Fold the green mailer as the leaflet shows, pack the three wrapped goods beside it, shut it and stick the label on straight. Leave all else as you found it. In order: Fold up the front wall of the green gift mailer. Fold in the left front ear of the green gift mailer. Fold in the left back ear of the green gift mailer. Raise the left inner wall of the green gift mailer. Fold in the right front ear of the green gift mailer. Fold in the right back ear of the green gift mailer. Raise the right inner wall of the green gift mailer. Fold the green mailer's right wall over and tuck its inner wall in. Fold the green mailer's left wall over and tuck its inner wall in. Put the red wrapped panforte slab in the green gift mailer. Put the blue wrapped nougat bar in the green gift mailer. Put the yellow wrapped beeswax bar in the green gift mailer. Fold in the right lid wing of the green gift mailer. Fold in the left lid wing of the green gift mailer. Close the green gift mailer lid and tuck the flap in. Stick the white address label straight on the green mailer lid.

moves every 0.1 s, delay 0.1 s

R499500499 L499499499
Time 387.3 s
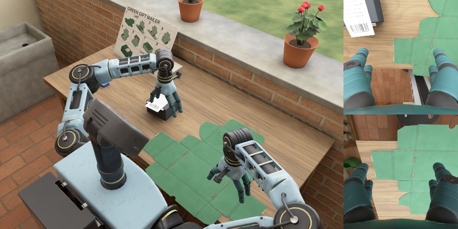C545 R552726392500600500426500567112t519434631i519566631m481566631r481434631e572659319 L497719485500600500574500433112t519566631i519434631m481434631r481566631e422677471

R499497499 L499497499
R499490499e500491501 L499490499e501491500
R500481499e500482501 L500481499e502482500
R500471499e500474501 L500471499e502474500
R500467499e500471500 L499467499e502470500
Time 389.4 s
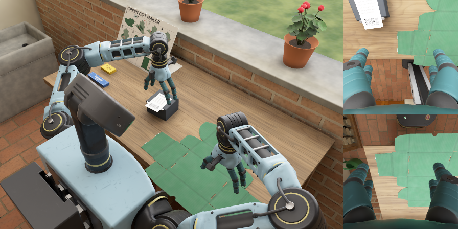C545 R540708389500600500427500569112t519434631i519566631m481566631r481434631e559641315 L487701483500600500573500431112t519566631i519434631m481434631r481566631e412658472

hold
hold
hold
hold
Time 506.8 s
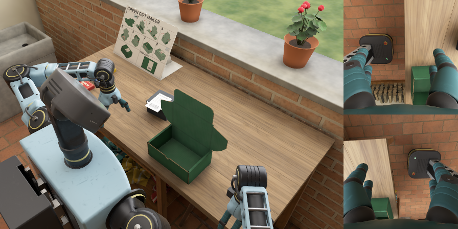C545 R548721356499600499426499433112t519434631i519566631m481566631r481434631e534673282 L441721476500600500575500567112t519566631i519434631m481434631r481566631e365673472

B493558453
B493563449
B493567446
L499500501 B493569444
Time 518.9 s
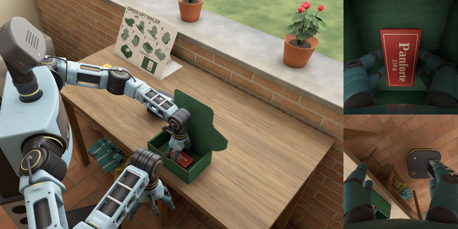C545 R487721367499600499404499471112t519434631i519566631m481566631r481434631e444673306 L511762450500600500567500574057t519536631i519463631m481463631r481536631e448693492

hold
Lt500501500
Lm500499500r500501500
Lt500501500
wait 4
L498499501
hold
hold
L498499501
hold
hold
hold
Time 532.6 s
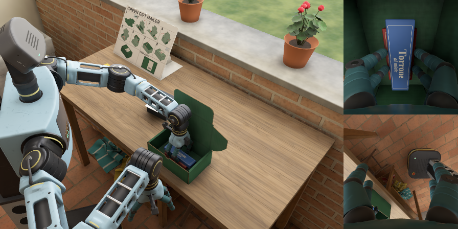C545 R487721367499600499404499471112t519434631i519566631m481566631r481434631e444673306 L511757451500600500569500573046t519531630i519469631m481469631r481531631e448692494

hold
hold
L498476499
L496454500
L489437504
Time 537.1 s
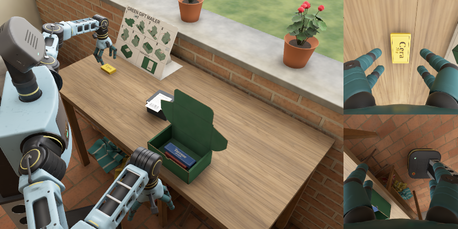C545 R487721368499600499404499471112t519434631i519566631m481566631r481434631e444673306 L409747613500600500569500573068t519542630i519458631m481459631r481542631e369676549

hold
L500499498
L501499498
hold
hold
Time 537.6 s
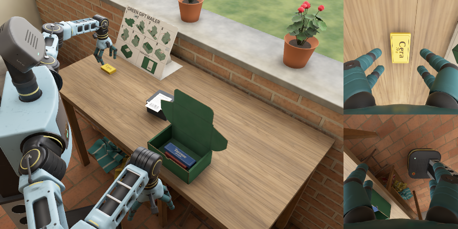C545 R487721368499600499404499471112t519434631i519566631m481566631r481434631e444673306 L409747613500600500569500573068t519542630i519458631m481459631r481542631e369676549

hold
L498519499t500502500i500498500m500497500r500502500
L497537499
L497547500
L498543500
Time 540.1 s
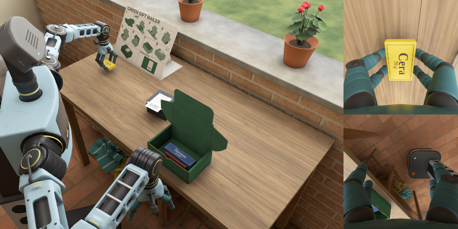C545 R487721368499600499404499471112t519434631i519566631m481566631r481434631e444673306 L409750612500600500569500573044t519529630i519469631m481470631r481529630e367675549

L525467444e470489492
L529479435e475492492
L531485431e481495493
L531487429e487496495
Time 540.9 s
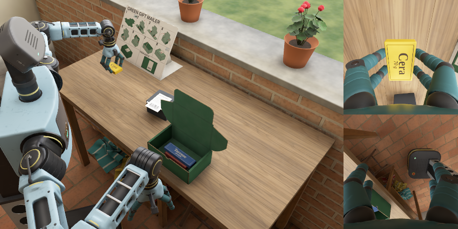C545 R487721368499600499404499471112t519434631i519566631m481566631r481434631e444673306 L427736574500600501569499573044t519529630i519469631m481470631r481529630e357671546

L531490429
L532491429
L532492429
L532494429
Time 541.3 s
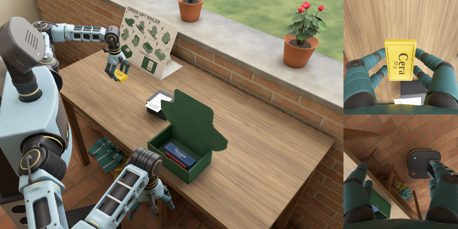C545 R487721368499600499404499471112t519434631i519566631m481566631r481434631e444673306 L438733553500600501569499573044t519529630i519469631m481470631r481529630e363673548

L533496429
L533498430
L533499430e555511506
L533499430
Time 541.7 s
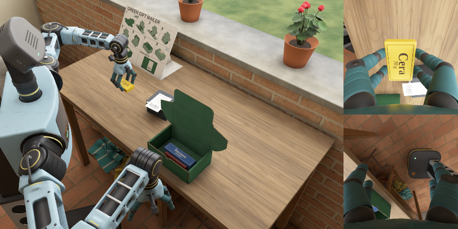C545 R487721368499600499404499471112t519434631i519566631m481566631r481434631e444673306 L448732531500600501569500573044t519529630i519469631m481470631r481529630e377676550

L533499430
L533500430
L533500430
L533500431
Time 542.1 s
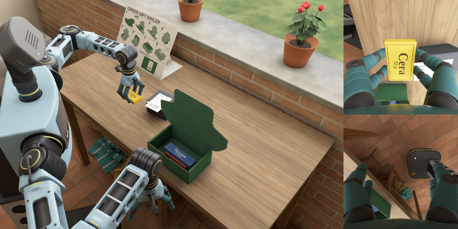C545 R487721368499600499404499471112t519434631i519566631m481566631r481434631e444673306 L459732510500600501569500573044t519529630i519469631m481470631r481529630e397680549

L533500431499499499500e568509474
L534500431e567506468
L535500432e565504462
L539501435
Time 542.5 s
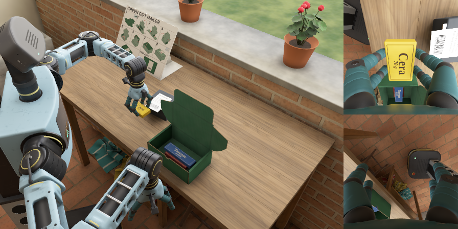C545 R487721367499600499404499471112t519434631i519566631m481566631r481434631e444673306 L472733486499600500568500573044t519529630i519469631m481470631r481529630e419682540

L543501439
L549502444
L554503448
L557504452
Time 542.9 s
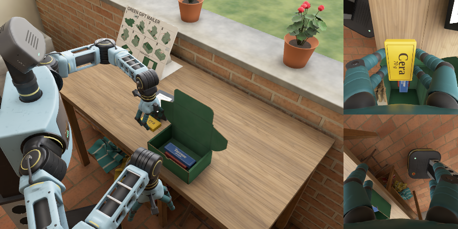C545 R488721367499600499404499471112t519434631i519566631m481566631r481434631e444673306 L484733469499600500568500573044t519529630i519469631m481470631r481529630e436683524

L559505454
L557510458
L552518463
L538531475
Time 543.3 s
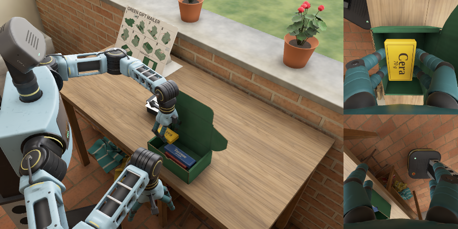C545 R488721367499600499404499471112t519434631i519566631m481566631r481434631e444673306 L503735455498600500568501573044t519529630i519469631m481470631r481529630e447683504

L523541488
L511543497
L504537502t500483495i500527491m500526491r500475492
L501525503t500494499i500510498m500509498r500491498
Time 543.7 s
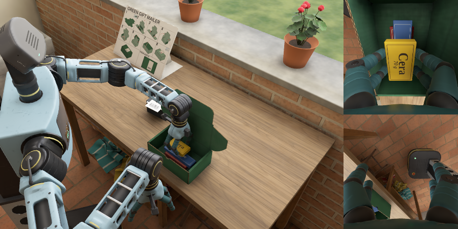C545 R488721367499600499404499471112t519434631i519566631m481566631r481434631e444673306 L511747450499600500568501573044t519529630i519469631m481470631r481529630e449687495

Lt500501500i500499500m500499500r500501500
Lt500503500i500497500m500497500r500503500
Lt500504500i500496500m500496500r500504500
hold
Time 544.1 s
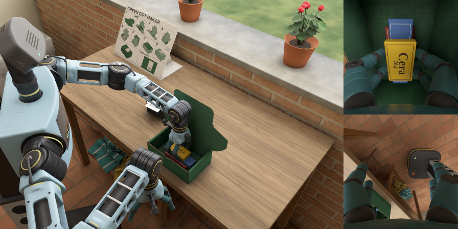C545 R487721367499600499404499471112t519434631i519566631m481566631r481434631e444673306 L511752450500600500568500573050t519532630i519466631m481466631r481533630e449689495

Lt500503500r500503500
hold
hold
Lt500501500
Lt500501501
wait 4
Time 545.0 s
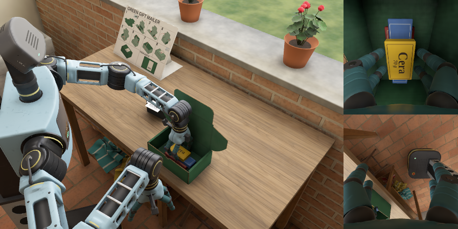C545 R488721367499600499404499471112t519434631i519566631m481566631r481434631e444673306 L511752450500600500568500573056t519536631i519464631m481465631r481535630e449689495

L497500501
hold
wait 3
R500497505t500503501i500497501m500496501r500504501 L497477500
R501494509t500509503i500488504m500487504r500512504 L495456499500501500500
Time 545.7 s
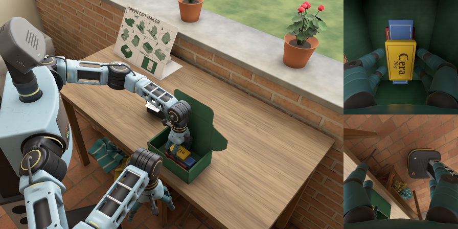C545 R487721367499600499404499471112t519434631i519566631m481566631r481434631e444673306 L511752451500600500568500573056t519536631i519464631m481465631r481535630e449689495

R502491513t500505500i500496500m500495500r500504500 L487440503500502500500
R502490514t500503499r500502499 L477439509500504500500
R503490515t500501499i500502498m500501498 L463447518500507501500
R503490515t500503500i500499499m500499499r500501499 L453456526500510501500
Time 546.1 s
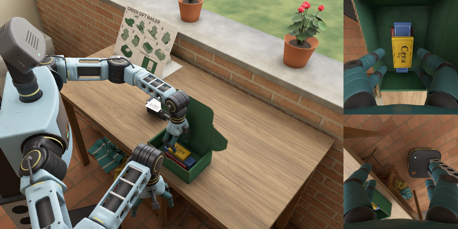C545 R489719371499600499404499471104t519440631i519560632m481560632r481440632e448671308 L507735451501600500570499572056t519536631i519464631m481465631r481535630e448681504

R503490515t500504500i500497499m500497499r500503499 L446463532500512501500
R503490515m500496499r500504499 L444466535500513501500t500499500i500502500m500502500r500499500
R503490514t500504500i500497500m500496500r500504500 L445469539500513501500i500501500m500500501r500500501
R503490514t500504500i500496500m500495500r500505500 L447471543501513502500m500501500r500499500
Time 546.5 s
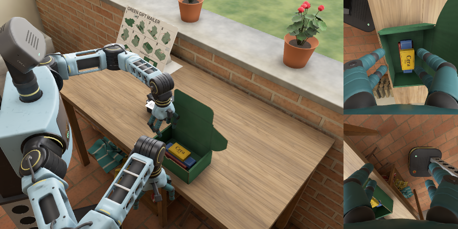C545 R490716376499600499404499471097t519445631i519557631m481556631r481444631e452668310 L489722462502600499579499561054t519535631i519465631m481465631r481535631e440678521

R503490514t500504500i500496500m500495500r500505500 L451474549501513502500t500495500i500507500m500507500r500493500
R503491515t500504500i500491500m500495500r500505500 L454476553501513502500t500497500i500503500m500503500r500497500
R503491515t500504500i500496500m500495500r500505500 L457477556500513502500t500493499i500510499m500510499r500490499
R503490515t500504500i500496500m500495500r500505500 L459478558500513502500t500499500i500501500m500501500r500500501
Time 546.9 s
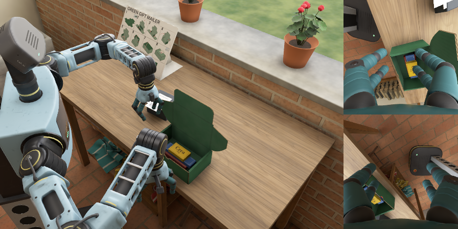C545 R491713380499600499404499471086t519449631i519552631m481551631r481449631e456666313 L477715475502600500586499551047t519532631i519469631m481469631r481531631e426676535

R503490514501500499500t500504500i500496500m500495500r500505500 L460478559500513502500t500499500r500500501
R503490514t500504500m500495500r500505500 L460479559501513501500t500499500i500501500m500501500r500499500
R503490514t500504500i500496500m500495500r500505500 L460479559501513501500i500500501m500500501r500499500
R503490514t500504500i500496500m500495500r500505500 L462480556501513501500
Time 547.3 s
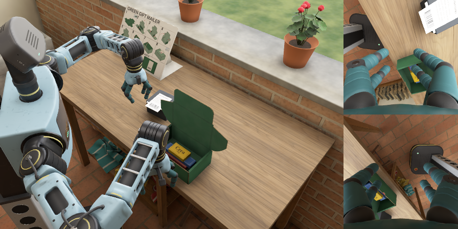C545 R492710384499600500404499471078t519454631i519548631m481546631r481454631e460664316 L464708493501600499592499539042t519530631i519471631m481471631r481529631e408674546

R503490514t500504500i500496500m500495500r500505500 L472485541m500499500
R503491514t500504500i500491500m500495500r500505500 L483491524
R503491514t500504500i500496500m500495500r500505500
R504491513t500504500i500496500m500495500r500505500 Li500500499
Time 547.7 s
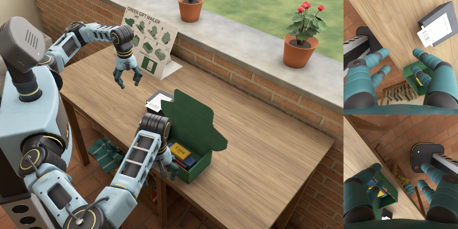C545 R494707389500600500404499471067t519459631i519542631m481540631r481460631e463661320 L456704506501600499595499530042t519529631i519471632m481471631r481528631e398673549

R504491513t500504500i500496500m500495500r500505500
R503490513t500505500m500495500r500505500
R502490513t500505500i500495500m500495500r500505500e508490512
R503490514t500505500i500495500m500495500r500505500
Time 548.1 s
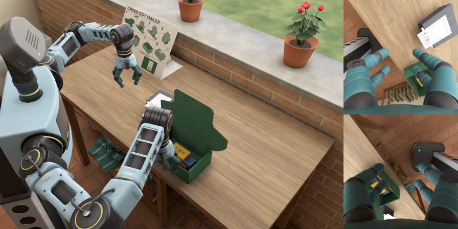C545 R495704393500600500404499471056t519465631i519537631m481534631r481466631e466659324 L456704506500600500596500530042t519529631i519471631m481471631r481528631e398673549

R503491514t500505500i500495500m500495500r500505500
R503491513t500505500i500495500r500504500
R502494509i500495500
Rt500505499i500493499m500493499r500507499
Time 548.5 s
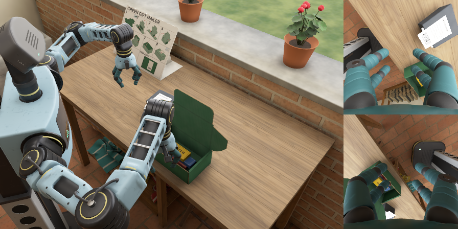C545 R496702397499600500404499471046t519470631i519532631m481530631r481470631e468656327 L456704506500600500596500530042t519529631i519471631m481471631r481528631e398673549

Rt500501500i500497500m500499500r500501500
R499499500t500499500
Ri500501500
Rt500499500
hold
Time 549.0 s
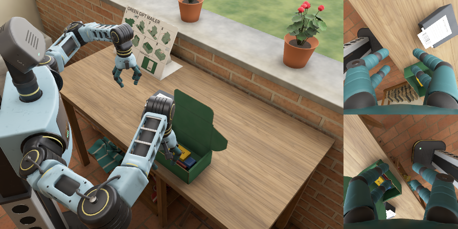C545 R497701398500600500404500471042t519471631i519529631m481528631r481472631e469656328 L456704506500600500596500530042t519529631i519471631m481471631r481528631e398673549

hold
hold
R498499498 L499500499
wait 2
R499500499
hold
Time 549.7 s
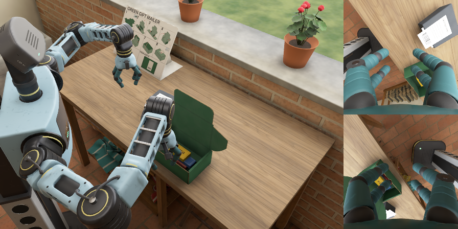C545 R496701398500600500404500471042t519471631i519529631m481528631r481472631e468656327 L456704506500600500596500530042t519529631i519471631m481471631r481528631e398673549

hold
B500497503
B501490510
B502479521
R500500497 B503467533
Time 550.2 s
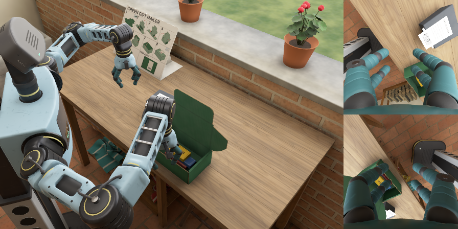C545 R498701398500600499405500468042t519471631i519529631m481528631r481472631e473656326 L455704505500600499595500532042t519529631i519471631m481471631r481528631e396673546

B504456544
B506447553
B507441559
B507437564
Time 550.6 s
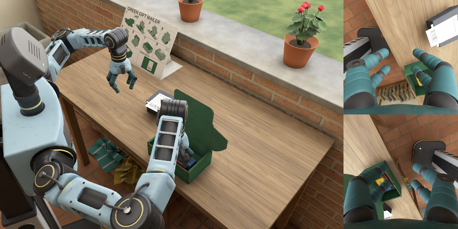C545 R509701395500600500411500455042t519471631i519529631m481528631r481472631e494656321 L451704494500600500589500546042t519529631i519471631m481471631r481528631e386673527

B508434567
B508434567
B508436565
B507440560
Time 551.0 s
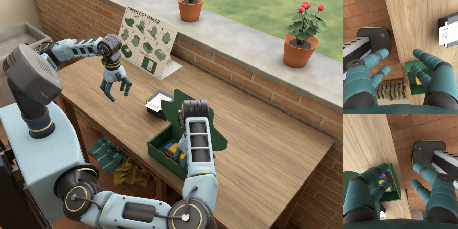C545 R524701395500600500421500439042t519471631i519529631m481528631r481472631e523656320 L447704481500600500579500562042t519529631i519471631m481471631r481528631e377673501

B506446554
B505455546
R497499501500500499500 B504465536
B502475525
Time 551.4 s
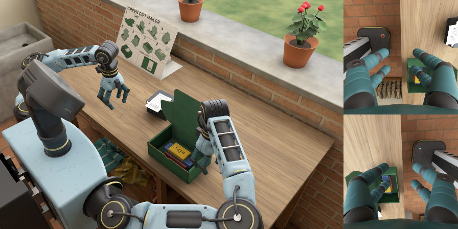C545 R535701396500600500430500428042t519471631i519529631m481528631r481472631e544656322 L447704471500600500569500572042t519529631i519471631m481471631r481528631e374673482

B501487513
hold
hold
hold
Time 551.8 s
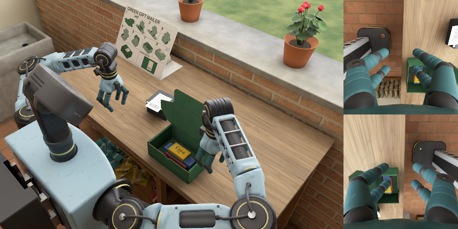C545 R536701397500600500432500427042t519471631i519529631m481528631r481472631e547656322 L446704470500600500568500574042t519529631i519471631m481471631r481528631e374673478

hold
L501499498
hold
hold
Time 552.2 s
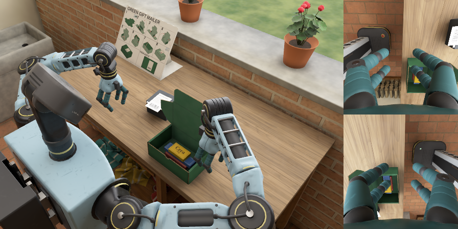C545 R536701397500600500432500427042t519471631i519529631m481528631r481472631e547656322 L447704470500600500568500574042t519529631i519471631m481471631r481528631e374673479

hold
R508499521502500502500 L519498507498500498500
R518499542505499505500 L540496514497500496500
R526499560507499507500 L558495521495499495500
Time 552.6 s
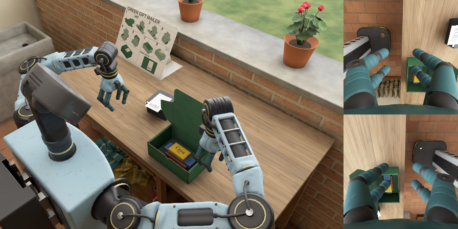C545 R537701402498600501432500427042t519471631i519529631m481529631r481472631e547656326 L451703472502600498568500574042t519529631i519471631m481471631r481528631e378674480

R530501568508499508500t500501500i500499500m500499500r500501500 L566495524495499494500
R531505569508499507500t500504499i500493499m500494499r500507499 L567495524495499493500
R529511565507499505500t500504500i500495500m500496500r500504500 L566495523496499493500r500499500
R527518558t500507499i500490498m500489498r500510498 L563501524497499493500t500496499i500507499m500507499r500493498
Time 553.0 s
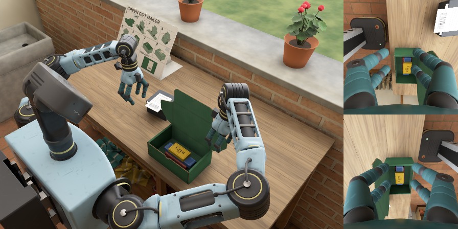C545 R547702423489599508433498426035t519474631i519525631m481525631r481475631e547657343 L471702480507599492567501574042t519529631i519471631m481471631r481528631e396674482

R524522549t500502500i500499500m500499500r500500501 L559508526498499495500t500496500i500504500m500504500r500496500
R517518534r500499500 L553517527t499500500i500501500m500501500r500499500
R509511518502500499500i500503501r500497501 L544521525t500493499i500511498m500511498r500489498
L529517518501500498500t500500501i500500501m500501500r500499500
